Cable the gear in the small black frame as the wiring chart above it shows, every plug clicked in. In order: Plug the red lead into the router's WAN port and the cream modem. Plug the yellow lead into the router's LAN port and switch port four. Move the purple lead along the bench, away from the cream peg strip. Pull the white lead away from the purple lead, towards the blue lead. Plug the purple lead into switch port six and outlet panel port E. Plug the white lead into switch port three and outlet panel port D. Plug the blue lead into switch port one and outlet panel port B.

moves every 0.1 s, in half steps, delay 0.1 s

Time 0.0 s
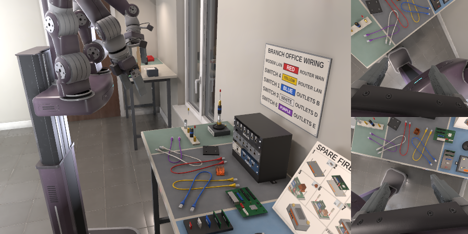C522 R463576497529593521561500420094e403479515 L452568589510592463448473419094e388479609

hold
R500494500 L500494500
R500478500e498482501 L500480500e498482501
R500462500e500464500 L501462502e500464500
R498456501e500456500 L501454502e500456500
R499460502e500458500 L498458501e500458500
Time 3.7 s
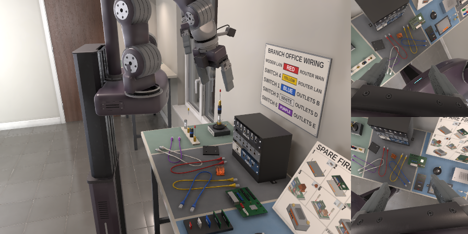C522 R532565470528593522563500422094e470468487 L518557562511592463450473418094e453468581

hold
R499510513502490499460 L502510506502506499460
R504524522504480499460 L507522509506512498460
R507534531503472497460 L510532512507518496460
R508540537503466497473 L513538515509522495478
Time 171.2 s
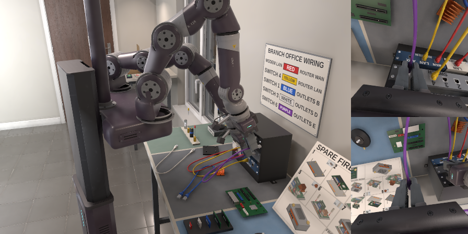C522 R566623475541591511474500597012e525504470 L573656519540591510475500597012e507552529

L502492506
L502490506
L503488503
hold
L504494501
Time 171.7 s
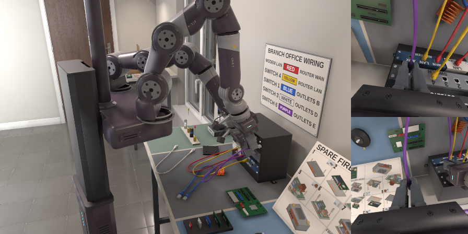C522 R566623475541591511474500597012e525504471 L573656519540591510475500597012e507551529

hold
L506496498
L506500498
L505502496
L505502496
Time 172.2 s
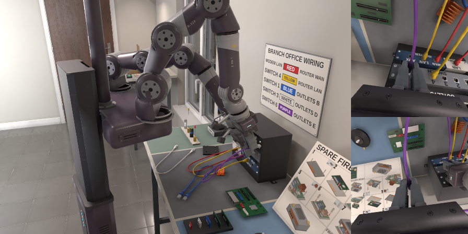C522 R565623476541591511474500597012e525504470 L573656519540591512474499597012e507552529

L506504498
L506506498
L504506499
L504504501
hold
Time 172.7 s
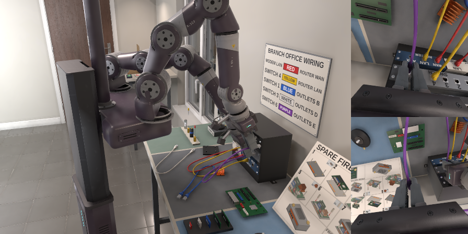C522 R565623475541591511474500597012e525504470 L574657519540591512474499597012e507553529

R498498501 L502500499500502500500
L501498502502502499500
L501498502502500499500
L501498502501498498500
L501498502
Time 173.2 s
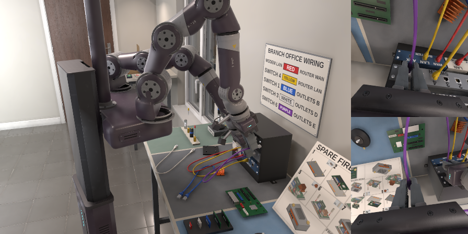C522 R566623475541591511474500597012e525504470 L575657519540591513474498597012e507554529

L501496502501500498500
L501496502501500498500
L501498502501500496500
L501496502501500496500
L501496502501500498500
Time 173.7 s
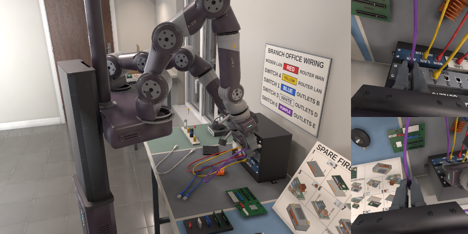C522 R566623475541591511474500597012e525504470 L576657519542589514473498596012e507554528

L502496501501500498500
L505496503
hold
L505496503501500496500
L507496502
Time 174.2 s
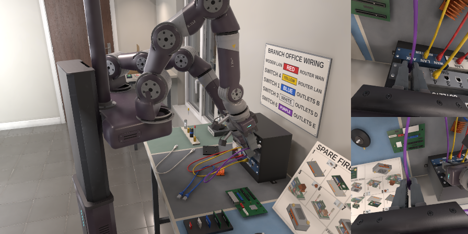C522 R565623475541591511474500597012e525504470 L576657519543589514474498596012e507554528

hold
L505496503499500498500
hold
hold
L502496501
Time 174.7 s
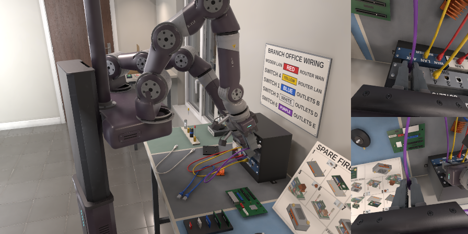C522 R565623475541591511474500597012e525504470 L576657520544589513474498596012e507554528

L498498501500500500500
hold
hold
hold
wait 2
L497498503499500502500
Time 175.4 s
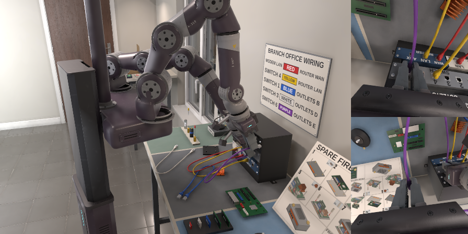C522 R566623475541591511474500597012e525504470 L576657519543589513474498596012e507554528

L497496503496502507500
hold
hold
hold
hold
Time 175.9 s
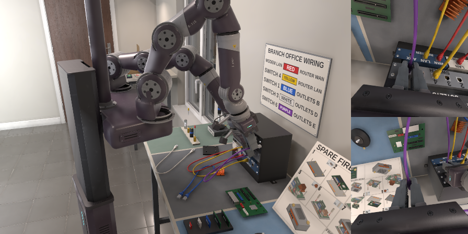C522 R566623475541591511474500597012e525504470 L576657520540591511474499597012e507554530

L498498501
L501498502
L502498501
L502498501
L503498503
L505500503
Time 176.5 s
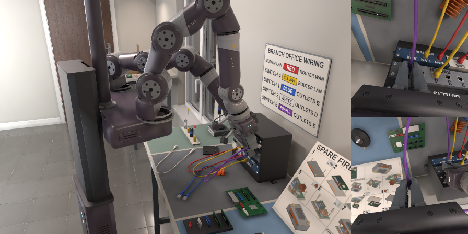C522 R566623475541591511474500597012e525504470 L577656520540591511474499597012e507554530

L505500505
L509500504
L512500505
L501500502500500500500
hold
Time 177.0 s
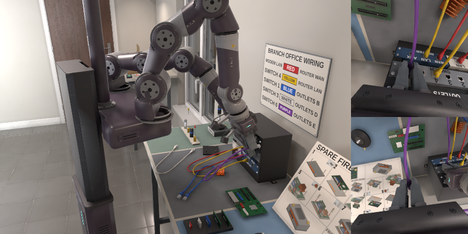C522 R565623475541590511474500597012e525504470 L577656520540591511474499597012e508555530

hold
L501500502499500498500
hold
hold
hold
L499500502
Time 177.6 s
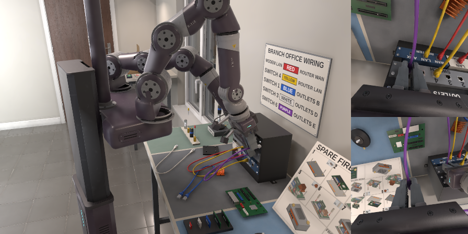C522 R566623475541591511474500597012e525504470 L577656520540591511474499597012e508555530

L496500501
L494500502
L492500500
hold
L496498501
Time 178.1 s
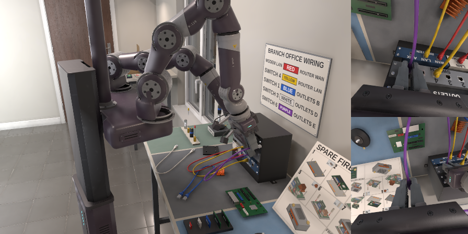C522 R566623475541591511474500597012e525504470 L577656520540591511474500597012e507554530

hold
hold
hold
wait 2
L496500501500500500510
hold
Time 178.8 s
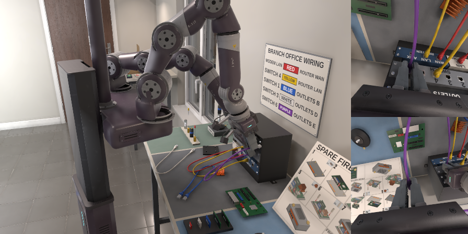C522 R566623475541591511474500597012e525504470 L577656520540591511474500597012e507554530

L496500501
L491484498
L482462497
L476442494
L472432496502500499510
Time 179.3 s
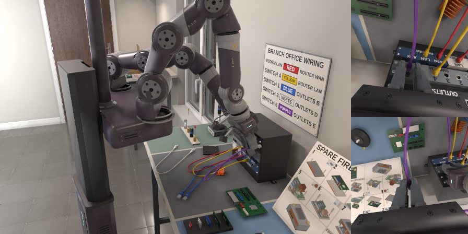C522 R566623475541591511474500597012e525504470 L575652519540591511475500597022e506547529

L466424505
L457414518500498500500
L446424542500496500500
L439444569502494499500
R495498520 L435462587502492499500
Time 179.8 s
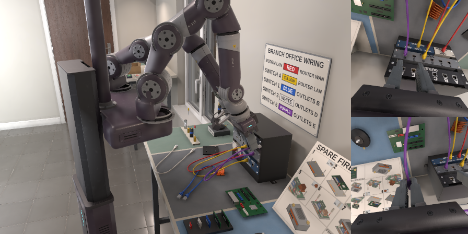C522 R566623475541591511474500597012e525504470 L566634523541590511474500596032e499528532

R493498548 L433470592501492498500
R488496576499500502500 L432474596501492498500
R486496597 L430480597502492499500
R483498609501500502500 L429486595502492499500
R484498613501500504500 L429490595502490499500
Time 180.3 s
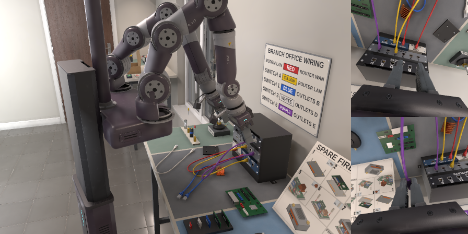C522 R564623490540591510475500597012e523503481 L549625546542589515468500595032e491513544

R484498606501500504500 L431496594501490498500e471480552
R488500597 L431500594501492498500
R493504579501500502500 L431504594502492499500
R498510559 L431510594504492499500
R502518543 L433516594504492499500
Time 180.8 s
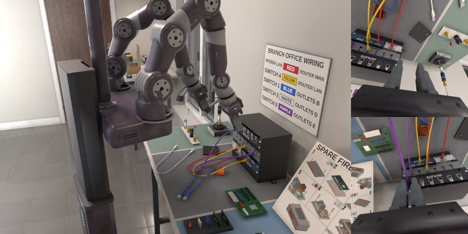C522 R561624516538592509475500597012e521505500 L531624570543588518461500592032e482508559

R505526534 L433518594501492498500
R509532524 L434522591501492498500
R513536517 L434528591504492499500
R515538510 L436532589504492499500
R514536506 L439534584501492498500
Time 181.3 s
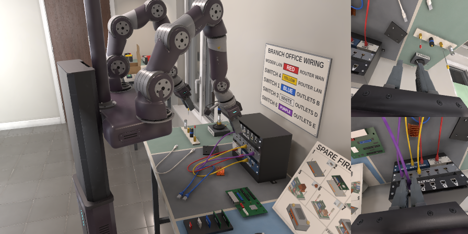C522 R563632525537592510475500597012e526512508 L514630595544587522455500589032e476512576

R509524502 L448528573501492498500
R502508499500500500500 L458520556504494499500
L474512532
L487504512
hold
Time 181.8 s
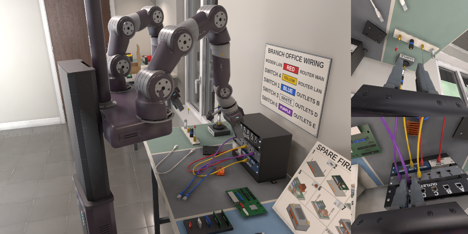C522 R565637526537592509475500597012e529517510 L502637611544586524451500587032e471518592

hold
hold
hold
hold
R499498496 L499498498
hold
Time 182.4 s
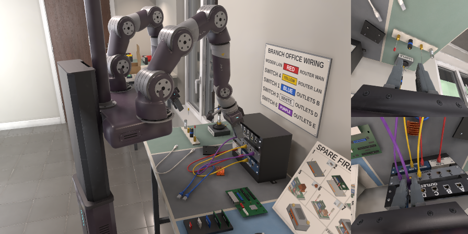C522 R565637526537592510475500597012e529517510 L502637611544586525451500587032e471518592

hold
hold
R504502499501496498500
R508506498502494493500
R508508498504492491500
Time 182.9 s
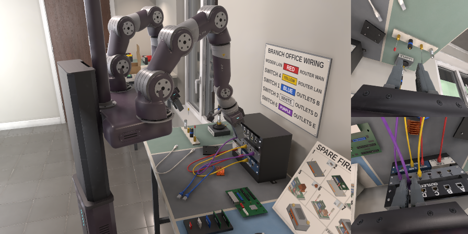C522 R566638526538592511473500596012e529518509 L502637611544586525451500587032e471518592

R506508498504492491500
R508508500504492491500
R508508500504492491500
R508506500504492491500
R509504502504492493500
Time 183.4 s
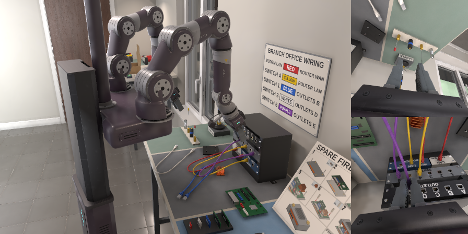C522 R568640526545588517466499594012e531522509 L502637611544586525451499587032e471518592

R511502501
R513502501499498498500
hold
hold
hold
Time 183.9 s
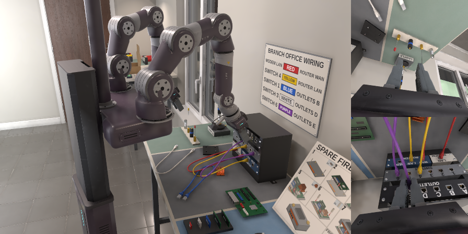C522 R571641527547586519463500593012e533524508 L502637611544586525451499587032e471518592

hold
R499496498
R500496500501500498500
R502498499
hold
R501500498
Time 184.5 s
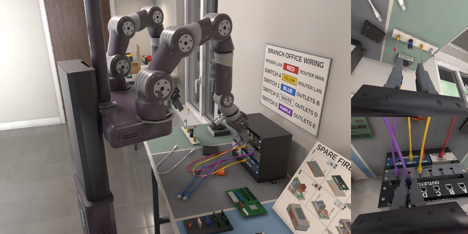C522 R572641527548586519463500593012e533524508 L502637611544586525451499587032e471518592

R501500496
R503500495
R503500495
R501500496
R499500496499502502500
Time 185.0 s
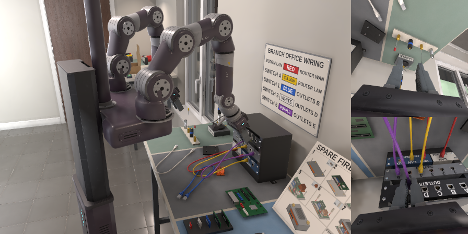C522 R572641526548586520463499593012e534524508 L502637611544586525451500587032e471518592

R499500498496508507500
R498496499496514514500
R498494501495518518500
R499494502496516516500
R498496501499510511500 L499498496
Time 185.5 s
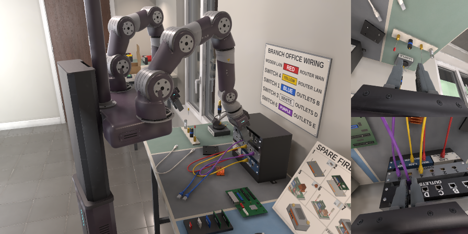C522 R572641527540591511473500596012e533522509 L502637612544586525451500587032e471518592

R498496499
hold
hold
R499498498
R502498499
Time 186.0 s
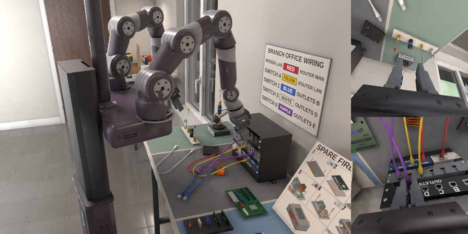C522 R572640527537592510475499597012e533521509 L502637611544586525451500587032e471518592

R506498500
R508498500
R508500500
R508498500
R508498500
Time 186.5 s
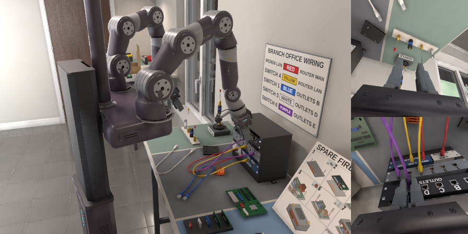C522 R574640528537592510475499597012e534522509 L502637611544586525451500587032e471518592

R506498500
R504498499
R504500499
R504500499
hold
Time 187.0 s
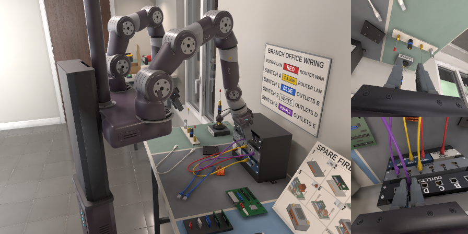C522 R575640528537593510475499597012e535522509 L502637611544586525451500587032e471518592

hold
R501500498
hold
hold
R499500496
R497500497
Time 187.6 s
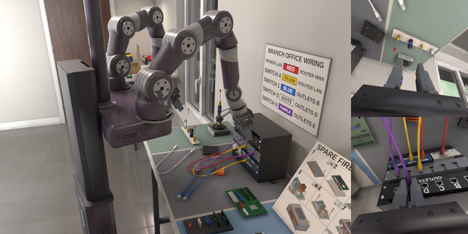C522 R575640528537593510475499597012e534522509 L502637611544586525451500587032e471518592

R495502495
R493502496
R490502494
hold
R488502495
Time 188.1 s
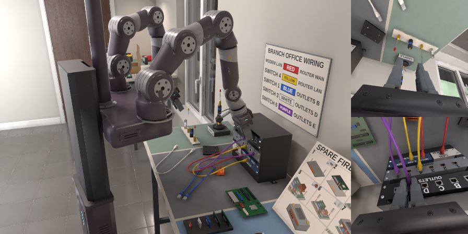C522 R575640528538592510475499597012e534522509 L502637611544586525451499587032e471518592

hold
hold
R497498497500500500500
L498498499
hold
hold
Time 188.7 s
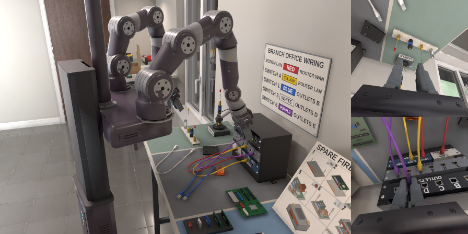C522 R575640528538592510475499597012e534522509 L502637611544586525451500587032e471518592

R499498498
hold
hold
hold
R499498498500500500510
hold
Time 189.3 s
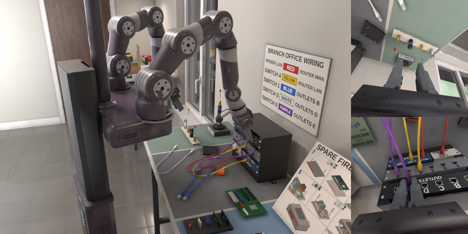C522 R575640528538592510475499597012e534522509 L502637611544586525451500587032e471518592

hold
R497500497
R493494498 L497500497500498500500
R482476495 L495508491498494501500
R473456491499500502500 L493516483497488503500
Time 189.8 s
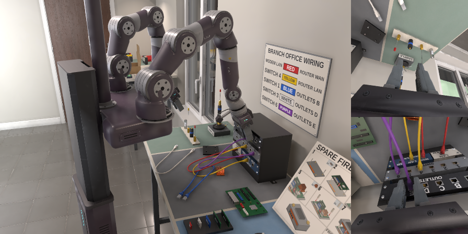C522 R575640528538592510475499597022e534521509 L502637611543586525450499587032e471518592

R473442491 L489524474497484503500
R474438495500498500500 L487530468497480503500
R465444510500490500500 L486532466497478503500
R456462527500482500500 L486534465495476504500
R453508547499472502500 L486534465495476504500
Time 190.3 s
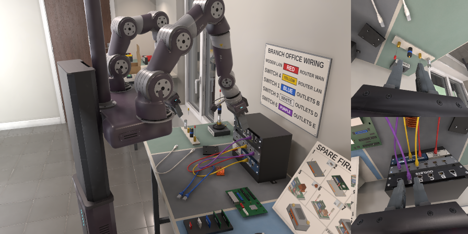C522 R567626528537592511472499596022e525508506 L500644605537588529437501578032e478524588

R450550560499464502510 L484536465495476505500
R452568566499462502500 L484536465495476505500
R453570567501462502500 L486536465495476504500
R452570566501462502500 L485536463495476504500
R450568566501462502500 L485534463495476504500
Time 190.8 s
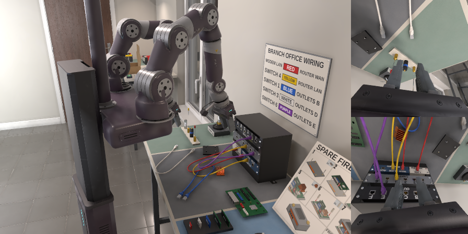C522 R555637543531593520445500583032e522517516 L496654596526591532421501561032e488533579

R452566564501464502500 L487530468497480503500
R456562558501466502500 L489526474497482503500
R464550548501472502500 L490520480497486503500
R474534532501480502500 L494512485498492501500
R485516515 L495504491498496501500
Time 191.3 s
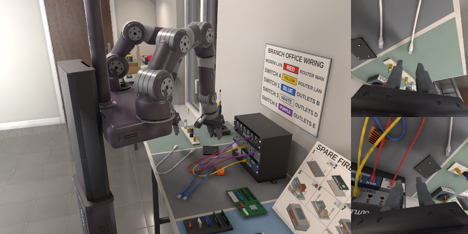C522 R544654559522593528422500563032e521533529 L493663588517593533411500546032e493540570

hold
R498500499
hold
L499504498
L500522500
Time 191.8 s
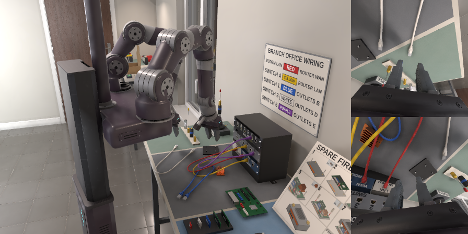C522 R542656561521593529419500559032e520535530 L493663587516593533410500544032e494541569

L498542501500498500500
L496554501500496500500
L498556501
L498546501500498500500
L498534499500498500500
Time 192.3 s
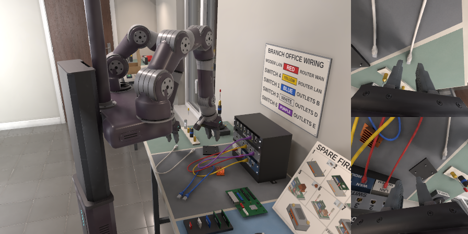C522 R542656561521593529419500559032e520535530 L493675588515593533409500542032e496553570

L498518499
hold
hold
L499498498
L500502500
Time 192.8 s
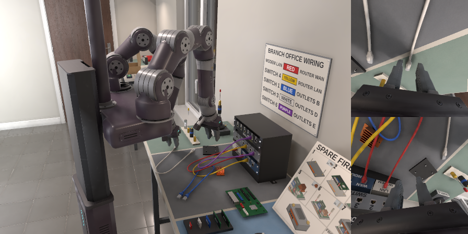C522 R542656561521593529419500559032e520535530 L493680588515593533409500541032e497558570

L500506500
L501508502501498498500
L501510502
L500510500
L500510500
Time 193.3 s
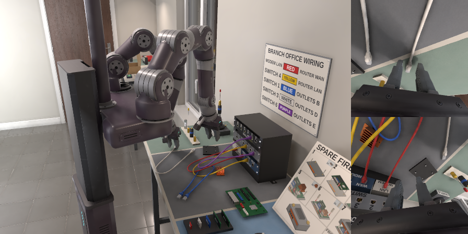C522 R542656561521593529419500559032e520535530 L493682588515593534409500541032e497560570

L502508501
L501506504
L499504504
L501502504
L502502506
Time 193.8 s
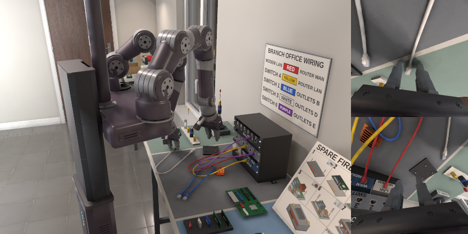C522 R542656561521593529419500559032e520535530 L494684589515593534409500541032e497563572

L502504506
L501504504
L501502504
L499498498
hold
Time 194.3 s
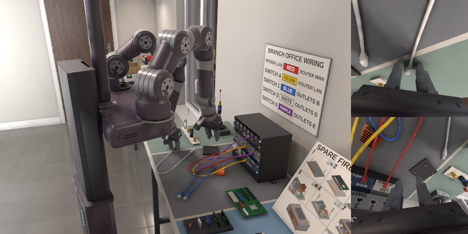C522 R542656561521593529419500559032e520535530 L494685591515593534409500541032e497563573

L498498499
hold
hold
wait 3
L498498499500500500468
hold
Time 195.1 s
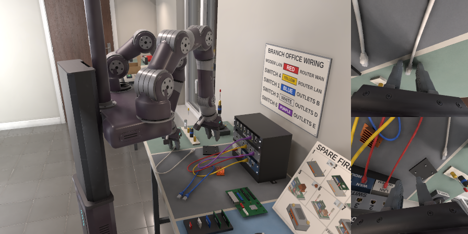C522 R542656561521593529419500559032e520535530 L494685590515593534409500541032e497563573

hold
hold
L499496498
L499486498
L498478499
L498484499
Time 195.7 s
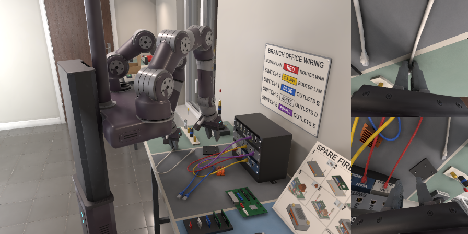C522 R542656561521593529419500559032e520535530 L494683590516593534409500541012e497561573

hold
L500498500
hold
R496498499 L500498500499500498500
R485502504 L499498498495500491500
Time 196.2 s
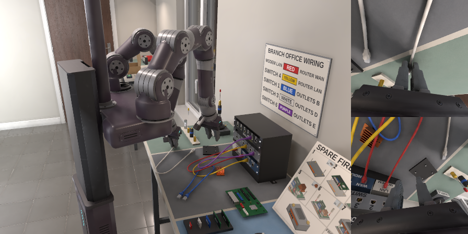C522 R542656561521593529419500559032e520535530 L494682591515593534409500541012e497560573

R472504510 L498498499493500483500
R457508516 L496498501489500476500
R446510522 L498498501485500469500
R440512523 L500496500484500465500
R436512524502500499500 L498496499484500465500
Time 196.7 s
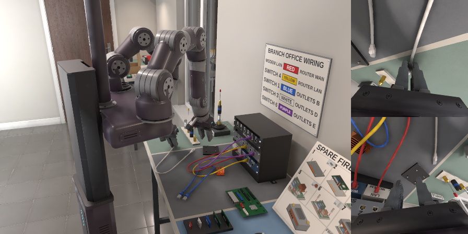C522 R532658565521593529420500559032e514537535 L494682591534591525411523539012e491562581

R436512524 L498496499484500465500
R439512526 L499494498486500465500
R446510522500498500500 L497494497486500465500
R453510517 L498494499486500466500
R464506512502500499500 L498496499489500474500
